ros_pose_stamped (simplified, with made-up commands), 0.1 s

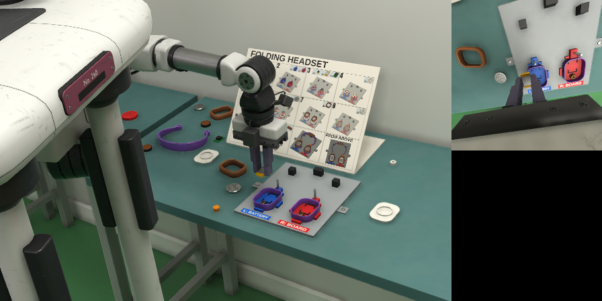R 510 -275 813, 0 1 -100, -31 -95 -1, 17. Base. Camera -642 -601 1546, 82 29 -49, 27 -96 -10
pose: {position: {x: 0.5098, y: -0.2752, z: 0.8134}, orientation: {x: -0.987, y: 0.159, z: 0.001, w: 0.005}}
gripper: {position: 0.0175}
base: {forward: 0.0000, left: 0.0000, turn_left: 0.000}

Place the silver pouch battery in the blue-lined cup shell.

pose: {position: {x: 0.4910, y: -0.2906, z: 0.7904}, orientation: {x: -0.985, y: 0.170, z: 0.004, w: 0.003}}
gripper: {position: 0.0138}
